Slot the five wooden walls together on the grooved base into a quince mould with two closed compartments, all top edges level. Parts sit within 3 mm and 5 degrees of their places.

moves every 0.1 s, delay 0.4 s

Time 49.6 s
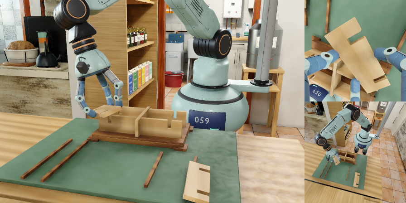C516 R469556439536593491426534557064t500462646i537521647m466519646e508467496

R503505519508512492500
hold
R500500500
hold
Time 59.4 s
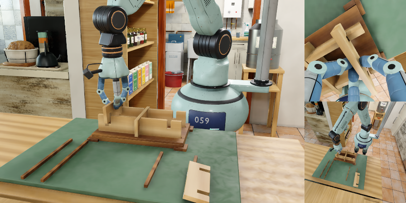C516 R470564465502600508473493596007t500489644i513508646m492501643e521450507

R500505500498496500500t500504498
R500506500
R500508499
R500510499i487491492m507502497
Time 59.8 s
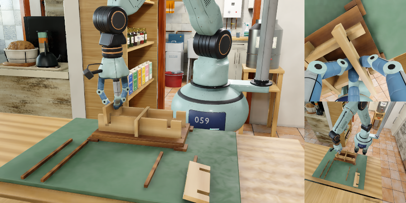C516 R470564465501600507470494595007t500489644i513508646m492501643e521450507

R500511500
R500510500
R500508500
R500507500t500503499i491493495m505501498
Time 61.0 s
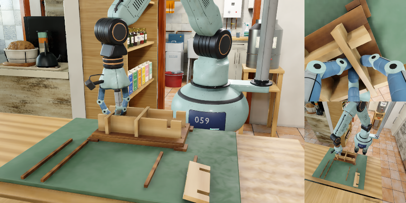C516 R471572465501600506468495595011t500487644i516509646m490502643e519453505

Rt500496501m496505502
Rt500496501i501501500m496504502
Rt500497501m496503502
Rt500498501m498502501
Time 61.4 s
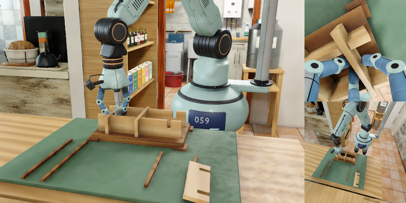C516 R470572465501600506468495595018t500483645i517510646m486505644e519453505

R500499500t500498501
R500493500
R500486500
R500481500
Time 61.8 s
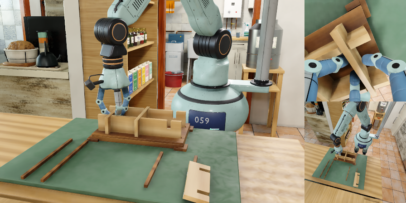C516 R470572465501600506468495595025t500480646i518511646m482509646e519453505

R502480497500499500500t500495500i505502500m495503500
R512485481500492501500
R524490463500485502500t500495500i505503500m494504500
R533494450501481502500t500485500i513508500m486508500
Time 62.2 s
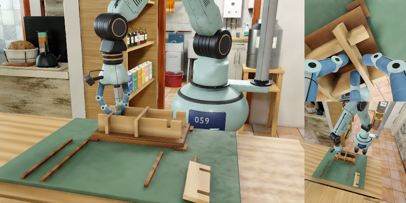C516 R470568465501600506468495595026t500478646i518511646m482510646e520452506

R536497445501479501500t500478500i519512500m480512500
R537500443500478501500
R536502444500479502500
R537503444500479502500i504502500m496502500
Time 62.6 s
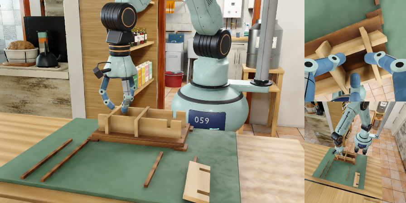C516 R477562455498600506455494589039t500472646i524513646m476513646e525450505

R537505445500479502500
R537507445500478501500
R537509443501478501500
R535513445501479502500
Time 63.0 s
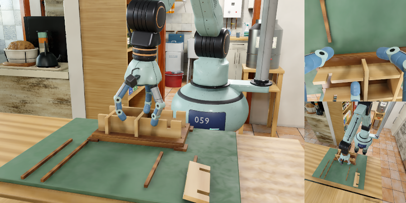C516 R493562430493600506429491569079t500452646i541524646m459524646e531455494

R534517448501480502500
R528519458501483502500
R519518471500488501500
R510511484
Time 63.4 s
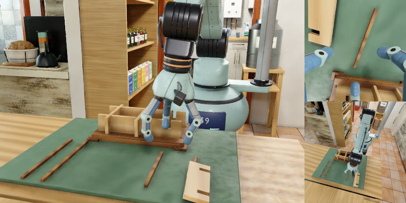C516 R509565405489599506410488543081t500452646i542524647m458524646e538466480

R503503496499498500500
R500500500
R499500500500500500500
hold
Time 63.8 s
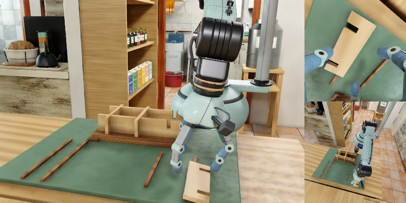C516 R520573389486599505403485521081t500452646i542524647m458524646e544482467

hold
R502501506
R504504511499501501500
R503508509
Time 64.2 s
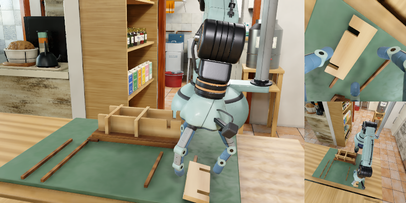C516 R520573388486599504403485521081t500452646i542524647m458524646e544483467

R501511505
R499514502
R498514501
R498513501
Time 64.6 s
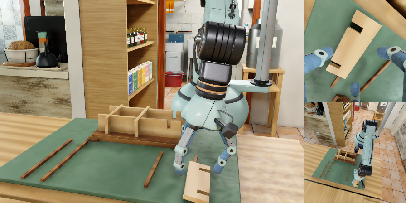C516 R521574391485599504404484522081t500452646i542524647m458524646e545481468

R499509500
R500505500
R500502500
hold
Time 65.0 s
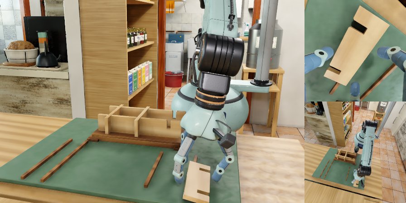C516 R521580392485599504404484522081t500452646i542524647m458524646e545482467

Rt500506500i495497500m505497500
Rt500512500i490494500m511494500
Rt500512500i490494500
Rt500502500i497498500m503498500
Rt500502499i499498499m501498499
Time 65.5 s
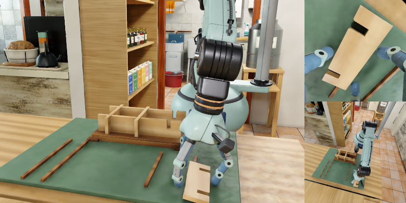C516 R520582392485599504404484522080t500452646i542524647m458524646e544483467

Rm500497499
R500500500t500507499i497496499m503495499
R500497500
R500494500t500506499i496496499m504497499
R500491500
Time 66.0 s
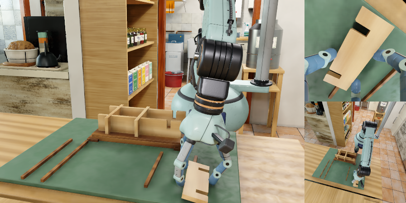C516 R520582392485599504404484522066t500458647i534521646m466521646e544483467

R500488500
R500485500
R500483500
R500484500
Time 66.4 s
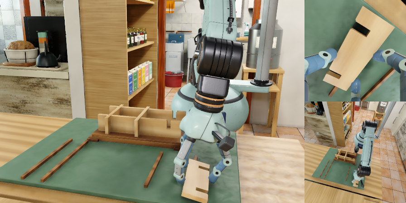C516 R520580392485599504404484522063t500458647i533520646m467521646e544482467

R500486500
R500492500
Ri498497500m502496500
hold
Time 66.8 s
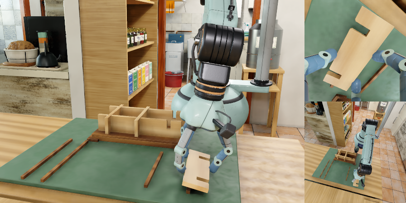C516 R520574392485599504404484522063t500458647i532520646m467521646e545479469

R500500500
R500499501
R499494506500500501500
R498489513501500503500
R497485523501500504500
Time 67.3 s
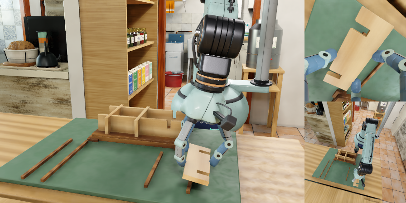C516 R520571392485599504404484522063t500458647i532520646m467521646e545478470

R497485531501500506500
R496486536502501507500
R496489537502501506500i498496499m501495499
R495491538502501506500
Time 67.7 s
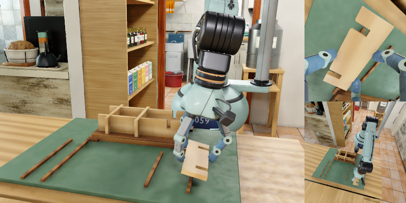C516 R520568395483598504404482522063t500458647i532520646m467521646e545474472

R494492539502501507500
R495494538502501507500i498497499m503497499
R496495538502500507500
R495496539502500507500
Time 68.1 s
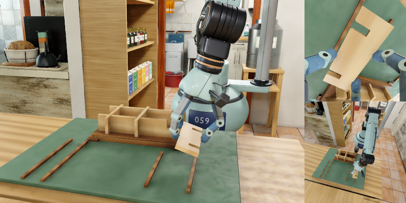C516 R518563410474596506406473522063t500458647i532520646m467520646e548461481

R495497539502501507500
R495498538502501507500
R496498539502501507500
R496499538502501507500
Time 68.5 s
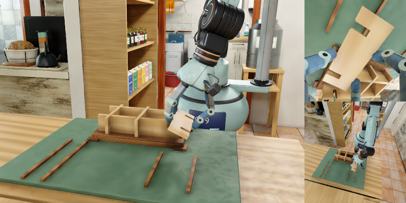C516 R515560427464593508410463522063t500458647i532520646m467520646e550451492

R495499538502501507500
R496500532502501506500
R497500523502501505500
R498500512
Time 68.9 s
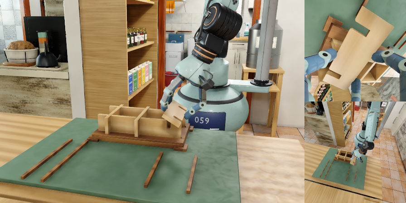C516 R513559444455589510414454522062t500458647i532520646m468520646e551445501

hold
R500500500500500500500
hold
hold
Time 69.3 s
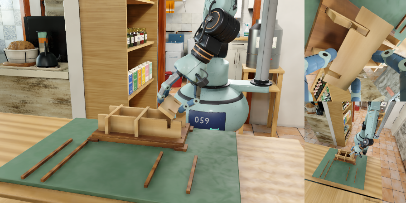C516 R511559458447584512419446522062t500458647i532520646m468520646e553441507

R499502499
R499505499
R502507499
R506509498
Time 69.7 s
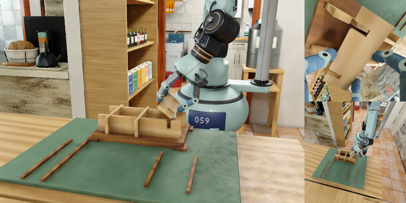C516 R511559459447584512419445522062t500458647i532520646m468520646e553441508

R509509497
R510507497
R509506498
R507505499
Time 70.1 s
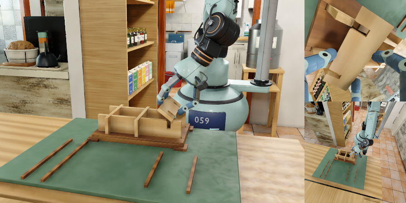C516 R512562458447584513419445522062t500458647i532520646m468520646e553442505

R504503499
R502502499t500504500i499498500m501497500
Rt500501500i500499500m500499500
Rt500499500i501501500m499501500
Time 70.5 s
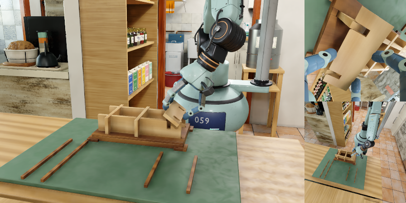C516 R515564457446583513419445522062t500458646i531520646m468520646e554444503

Rt500497500i503502500m497502500
Rt500495500i505503500m495502500
Rt500493500i509504501m492503501
Rt500497500
